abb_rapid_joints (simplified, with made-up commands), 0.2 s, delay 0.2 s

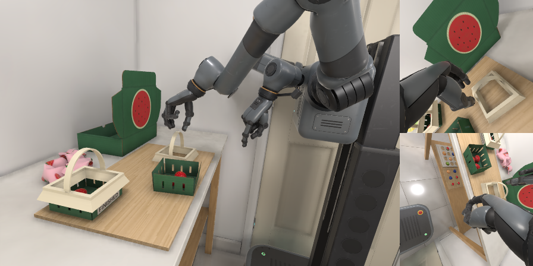R joints 107 21 -79 131 88 -88 92, 252 113 949, -19 -43 -88, 77 49 -40, 0, tips 35 77 94, 30 110 120, 6 40 65, -13 37 59. L joints -36 139 30 133 61 -39 87, 526 200 965, 3 6 -100, -100 5 -3, 32, tips 17 -22 124, 26 -71 124, 6 -71 124, -13 -40 67. Torso joints 589. Base. Camera 228 859 1141, 30 -92 -27, -94 -33 7
T_ROB_R: MoveAbsJ [107.4,21.2,-78.9,131.3,88.1,-88.2,92.2], v10, fine, tool0;
T_ROB_R: g_MoveTo 0.0;
T_ROB_R: Set_thumb [35.4,76.9,94.0];
T_ROB_R: Set_index [29.5,109.9,120.4];
T_ROB_R: Set_middle [5.6,40.0,65.0];
T_ROB_R: Set_ring [-13.0,37.2,59.4];
T_ROB_L: MoveAbsJ [-35.8,139.5,30.3,133.0,61.5,-39.3,87.3], v10, fine, tool0;
T_ROB_L: g_MoveTo 32.3;
T_ROB_L: Set_thumb [16.8,-22.3,123.8];
T_ROB_L: Set_index [25.7,-71.1,124.4];
T_ROB_L: Set_middle [5.6,-71.3,124.3];
T_ROB_L: Set_ring [-13.1,-40.5,66.7];
Set_torso [588.6];
Set_base [0.0,0.0,0.0];

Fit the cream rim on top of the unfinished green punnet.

T_ROB_R: MoveAbsJ [107.5,21.1,-78.8,131.3,88.1,-88.2,92.2], v10, fine, tool0;
T_ROB_R: Set_thumb [35.5,76.9,94.0];
T_ROB_R: Set_index [29.3,110.0,120.3];
T_ROB_R: Set_middle [5.6,39.6,65.4];
T_ROB_R: Set_ring [-12.8,37.2,59.3];
T_ROB_L: MoveAbsJ [-45.3,143.2,42.3,128.5,65.9,-43.0,91.8], v300, fine, tool0;
T_ROB_L: g_MoveTo 32.6;
T_ROB_L: Set_thumb [16.9,-22.1,123.8];
T_ROB_L: Set_index [25.8,-71.6,124.4];
T_ROB_L: Set_middle [5.6,-71.4,124.3];
T_ROB_L: Set_ring [-13.5,-40.6,66.2];
